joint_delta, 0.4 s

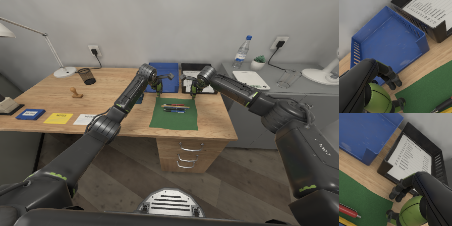R joints 79 24 -80 71 51 -67 54, 658 -114 782, 0 4 -100, 100 -3 0, 21, tips 15 29 124, 24 64 125, 6 67 125, -10 41 65, -21 39 59. L joints 60 8 -36 65 23 -79 27, 671 97 781, 0 -4 -100, -100 4 0, 22, tips 15 -28 124, 24 -64 125, 6 -65 125, -10 -40 66, -21 -39 60. Torso joints 263. Base. Camera 102 4 1230, 67 3 -74, 5 -100 0

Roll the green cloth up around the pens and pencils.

R485497497493488514504496t500505500i500498500m500497500r500500499l500500499 L484501497500494515503499t500499500i500499500m500500500r500500500l500500500
